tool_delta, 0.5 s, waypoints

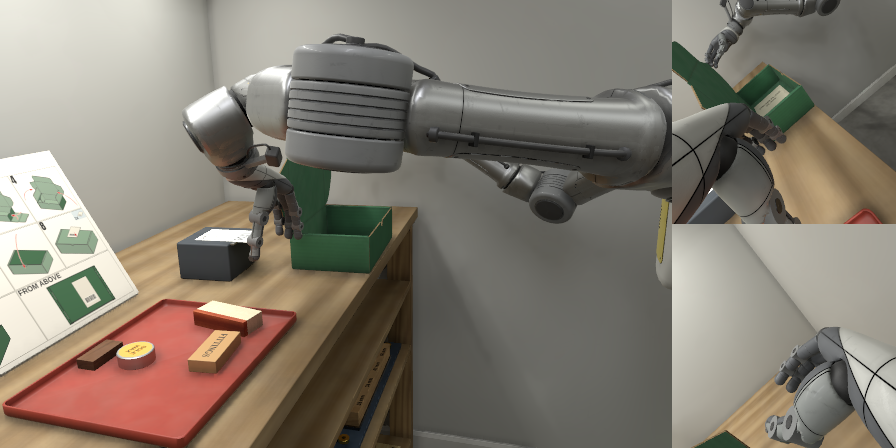R 16 188 1411, -80 27 -53, -55 0 83, 37, tips 14 25 134, 25 77 135, 6 78 135, -11 78 131. L -107 260 865, 1 100 3, -41 3 -91, 99, tips 9 7 133, 25 -108 135, 7 -108 135, -11 -109 131. Base. Camera 1226, -1 26 97, 100 4 0

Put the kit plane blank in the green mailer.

R500500500500500500499t500500500i500500500m500500500r500499500 L473596521499501513500t500500500i500499500m500500500r500500500 B500500500
